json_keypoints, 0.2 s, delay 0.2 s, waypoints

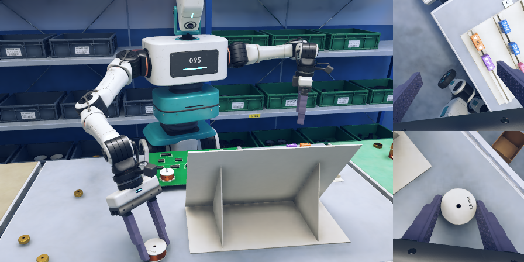R 697 -341 841, 40 19 -90, 43 -90 0, 57. L 330 390 958, 0 0 -100, 80 -60 -1, 128. Base. Camera 1311 -487 1423, -85 36 -40, 39 92 0
{"right": {"points": [649.0, -363.0, 948.5, 679.9, -305.8, 840.6, 713.1, -375.3, 840.7]}, "left": {"points": [330.3, 389.0, 1077.5, 388.9, 344.9, 957.1, 270.9, 434.2, 957.9]}, "base": [0.0, 0.0, 0.000]}

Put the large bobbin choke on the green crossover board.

{"right": {"points": [645.0, -361.4, 964.5, 678.1, -308.7, 856.6, 707.0, -369.1, 856.7]}, "left": {"points": [330.3, 389.0, 1077.3, 388.9, 344.9, 956.9, 270.9, 434.2, 957.7]}, "base": [0.0, 0.1, 0.000]}
